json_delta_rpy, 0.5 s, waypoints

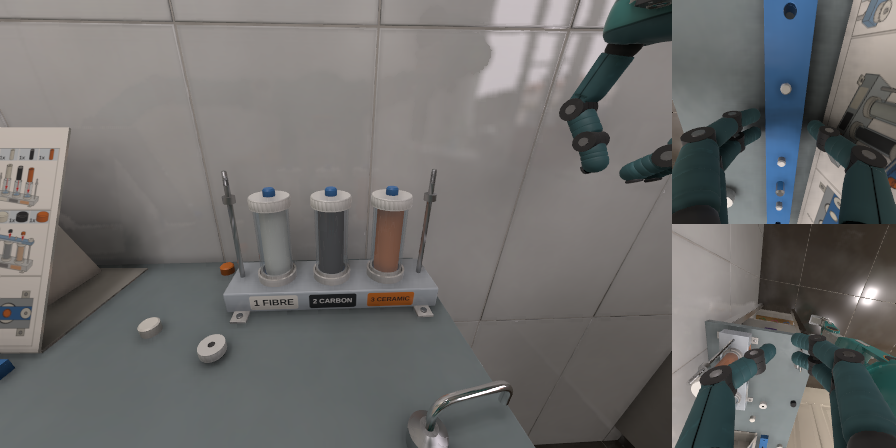R 401 -262 1043, 0 -1 -100, -98 -22 0, 16, tips 0 -17 145, 12 16 147, -12 16 147. L 398 584 821, 0 -1 -100, 100 0 0, 52, tips 0 35 145, 12 -34 146, -12 -33 147. Base. Camera 201 -4 1073, 92 -4 -39, -5 -100 0

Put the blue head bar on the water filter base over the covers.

{"right": {"position": {"x": 0.6, "y": -0.3, "z": 0.0}, "thumb": {"thumb_x": 0.0, "thumb_y": 0.0, "thumb_z": 0.3}, "index": {"index_x": 0.0, "index_y": -0.2, "index_z": 0.0}, "middle": {"middle_x": 0.0, "middle_y": -0.6, "middle_z": -0.2}}, "left": {"position": {"x": 0.0, "y": -0.6, "z": -2.9}, "rotation": {"roll": 0.2, "pitch": -0.1, "yaw": 0.6}, "grip": 0.28, "thumb": {"thumb_x": 0.0, "thumb_y": -12.0, "thumb_z": 0.0}, "index": {"index_x": 0.0, "index_y": 12.0, "index_z": 0.0}, "middle": {"middle_x": 0.0, "middle_y": 12.0, "middle_z": 0.0}}, "base": {"forward": -0.1, "left": -0.1, "turn_left": 0.0}}
